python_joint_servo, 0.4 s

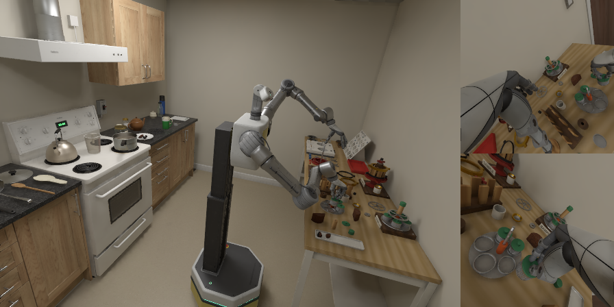R joints 53 14 -66 95 20 -82 67, 627 104 982, 0 0 -100, 96 27 0, 5, tips 16 38 134, 26 58 135, 7 60 135, -11 47 60. L joints -31 134 22 118 101 -25 29, 590 392 1243, 0 0 -100, -96 29 0, 104, tips 9 10 133, 25 -112 135, 7 -113 135, -11 -113 131. Torso joints 856. Base. Camera 268 -1415 1772, -22 90 -37, 96 27 9
right.servo_j([0.928, 0.246, -1.148, 1.661, 0.350, -1.436, 1.170])
right.gripper.move(0.005)
right.move_thumb(0.016, 0.038, 0.134)
right.move_index(0.026, 0.058, 0.135)
right.move_middle(0.007, 0.060, 0.135)
right.move_ring(-0.011, 0.047, 0.060)
left.servo_j([-0.544, 2.339, 0.391, 2.061, 1.766, -0.439, 0.514])
left.gripper.move(0.104)
left.move_thumb(0.009, 0.010, 0.133)
left.move_index(0.025, -0.112, 0.135)
left.move_middle(0.007, -0.113, 0.135)
left.move_ring(-0.011, -0.113, 0.131)
torso.move(0.856)
base.move(0.000, 0.000, 0.000)

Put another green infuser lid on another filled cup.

right.servo_j([0.911, 0.128, -1.219, 1.439, 0.282, -1.298, 1.209])
right.gripper.move(0.000)
right.move_thumb(0.017, 0.051, 0.130)
right.move_index(0.024, 0.052, 0.133)
right.move_middle(0.006, 0.052, 0.131)
left.servo_j([-0.542, 2.342, 0.390, 2.064, 1.763, -0.437, 0.521])
